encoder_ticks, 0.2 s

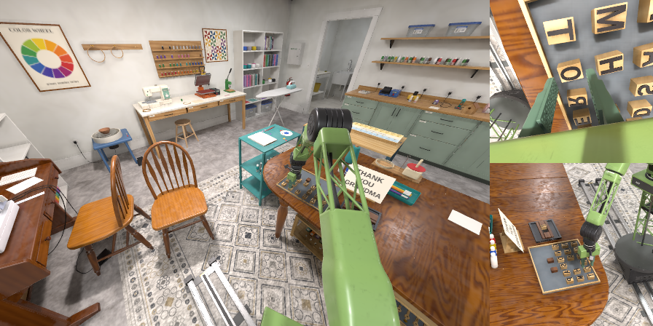R joints -15 59 86 -1 35 -53, 945 240 43, 0 -1 -100, 93 -36 1, 43. Torso joints 702. Base. Camera 21 228 878, 75 31 -59, 38 -93 0
1875,2721,3028,2041,2442,1441,43,702,0,0,2048

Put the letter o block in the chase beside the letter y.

1874,2723,3026,2044,2439,1440,43,702,0,0,2048
